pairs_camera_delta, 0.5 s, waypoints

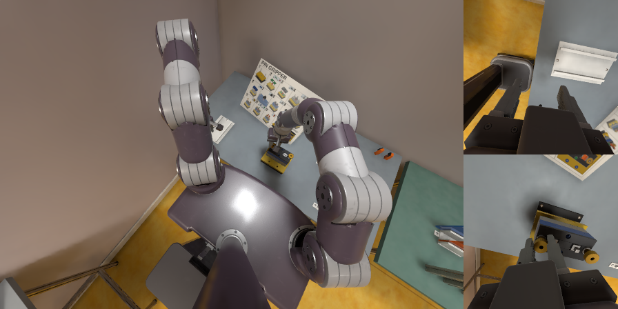R 213 -49 849, 0 38 92, 99 12 -5, 25. L -131 -102 868, 0 37 93, 57 -76 31, 66. Base. Camera 913, 0 -38 -92

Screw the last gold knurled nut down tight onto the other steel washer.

R: position x=-1 y=+2 z=+0 rotation rx=+0.0 ry=+23.7 rz=+57.4 grip=-25 | L: position x=+0 y=+0 z=+0 rotation rx=-0.2 ry=+0.1 rz=+0.5 | base forward=-1 left=+0 turn_left=+0.0
